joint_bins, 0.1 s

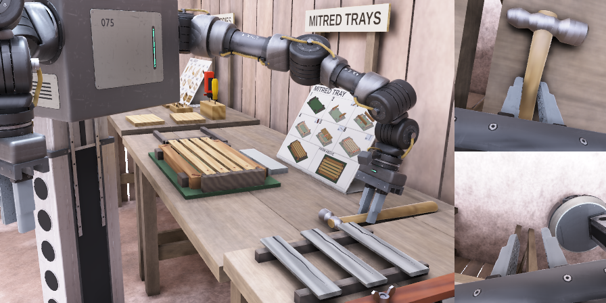R joints 125 71 -125 135 -81 6 -116, 349 -431 187, -1 0 -100, -100 6 1, 34. L joints 82 12 -122 32 -66 41 -7, 634 251 19, -17 -25 -95, -83 55 0, 23. Torso joints 711. Base. Camera 904 -732 434, -54 80 -26, 83 56 0

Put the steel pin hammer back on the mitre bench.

128 128 128 128 128 128 128 78 128 127 127 128 128 125 129 97 128 128 128 128
